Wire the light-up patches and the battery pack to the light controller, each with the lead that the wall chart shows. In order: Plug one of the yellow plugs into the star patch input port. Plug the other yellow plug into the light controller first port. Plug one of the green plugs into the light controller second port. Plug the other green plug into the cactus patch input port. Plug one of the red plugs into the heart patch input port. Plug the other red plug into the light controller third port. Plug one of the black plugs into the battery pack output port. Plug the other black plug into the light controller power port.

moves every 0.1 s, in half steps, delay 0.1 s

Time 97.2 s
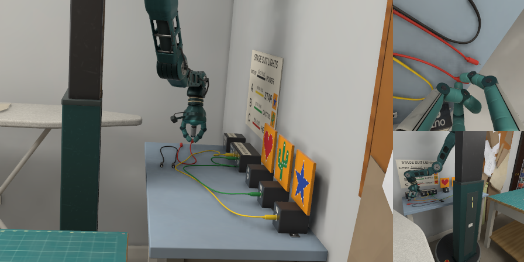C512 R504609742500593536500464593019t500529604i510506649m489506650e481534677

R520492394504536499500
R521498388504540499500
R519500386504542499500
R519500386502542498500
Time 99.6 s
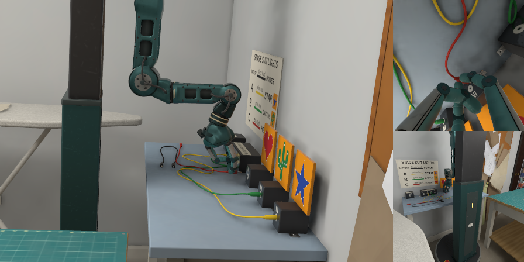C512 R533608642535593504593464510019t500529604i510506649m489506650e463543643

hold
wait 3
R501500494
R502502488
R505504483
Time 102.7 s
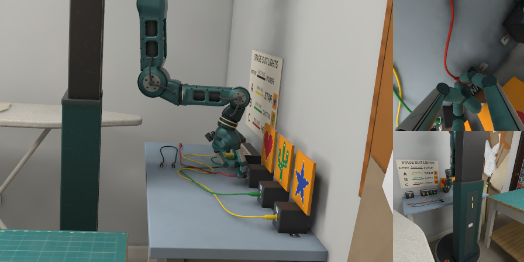C512 R540610637535594504593465511019t500529604i510506649m489506650e471543642

R500498500
hold
hold
hold
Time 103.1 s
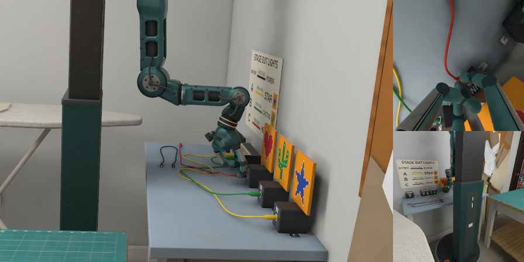C512 R540610637535593504593464511019t500529604i510506649m489506650e470543642

hold
Rt500500499i502501498m499500498
Ri508504499m492504499
hold
Rt500500501i509505500m491505500
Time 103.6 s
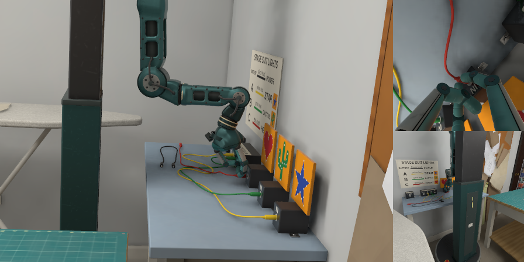C512 R540610637535593504593464511024t500529603i514508648m486508648e470543642

Ri502501502m498501502
Rt500501502i498499503m502499503
Rt500501502i495497502m504498502
Ri497499502m503498502
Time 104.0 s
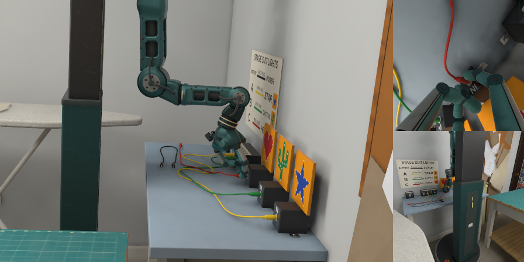C512 R540610637535593504593464511030t500529605i517510651m482510651e470543642

Rt500500501
hold
hold
R492502499
R484502497500500498500
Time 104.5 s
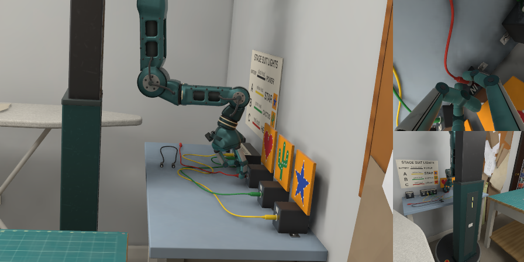C512 R539610637535593504593464511027t500530606i516509652m484509652e470543642

R482502499501502496500
R484502499
hold
hold
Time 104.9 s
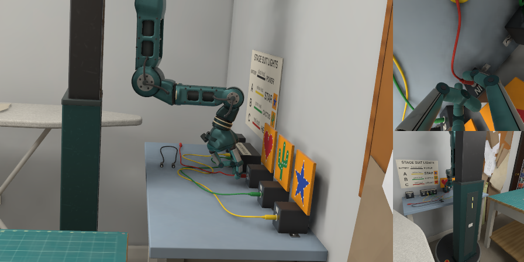C512 R536610636537593504592463510027t500530606i516509652m484509652e466543643

R500500500
hold
hold
Ri492495500m509495499
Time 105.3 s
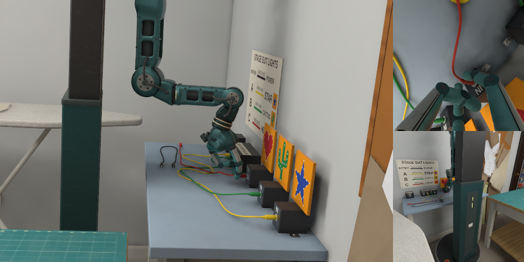C512 R536610636537593504592463510027t500529607i516509652m484509652e466543643

Ri484491491m516491491
Ri484491490m516491490
Ri484491489m516491489
Ri485491489m515491489
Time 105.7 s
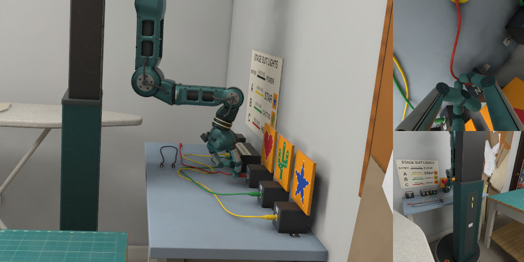C512 R536610636537593504592463510016t500530606i509505650m492505649e466543643

hold
Rt500500498
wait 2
R506500501
R514500501
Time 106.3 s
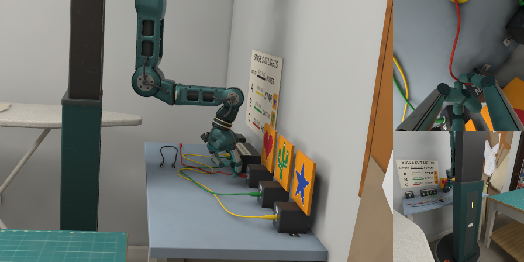C512 R536610636537593504592463510016t500530605i509505650m492505649e466543643

R520498502
R526498503
R532498502t500500502
R534498502
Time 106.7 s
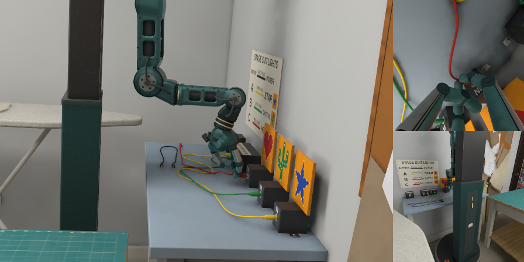C512 R537610636536593504593464510016t500530605i509505649m492504649e468543642

R534498502
R530498502t500500498
hold
R530496502499500494500
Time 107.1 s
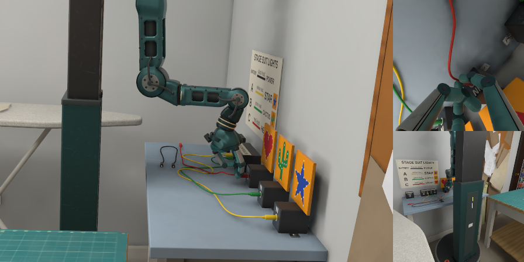C512 R539611636535594504593465510015t500529606i509505649m492504648e470543642

hold
hold
R522496502
R514496501
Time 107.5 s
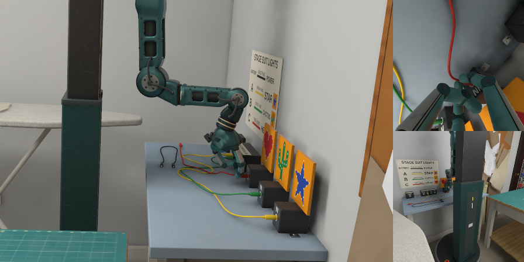C512 R539611636535594504593465510015t500530604i509505649m492504648e470543642

R508496501
R502496500
R498498500
R496498499
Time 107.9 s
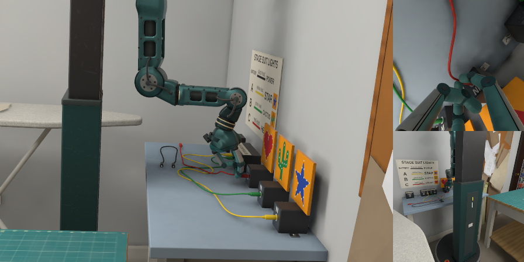C512 R538610636537593504592463510016t500529604i509505649m492504649e468543642

Rt500499499
hold
hold
Rt500500501
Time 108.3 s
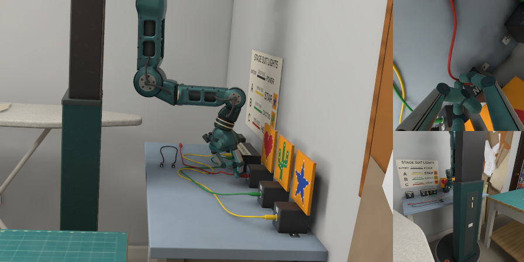C512 R538610636537593504592462510015t500529603i509505649m492504649e467543643

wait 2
Rt500501502i508504499m492504499
hold
Ri508504499m492504499
Rt500500498i508505501m490506502
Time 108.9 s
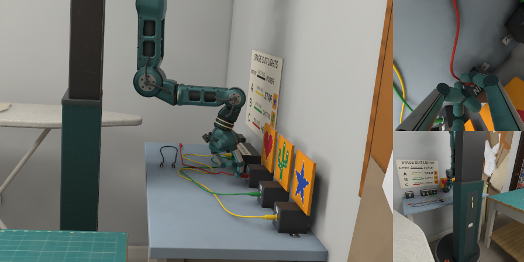C512 R538610636537593504592463510022t500529606i513507648m489507647e467543643

Rt500499498i503502503m495503504
Ri500500503m499500503
Ri498499503m502499503
hold
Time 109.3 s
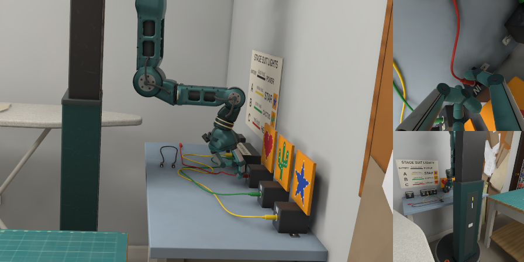C512 R538610636537593504592462510032t500529604i519511651m481511651e467543643

Rt500500501
hold
Rt500501502
hold
R500498500
R498490500500500502500
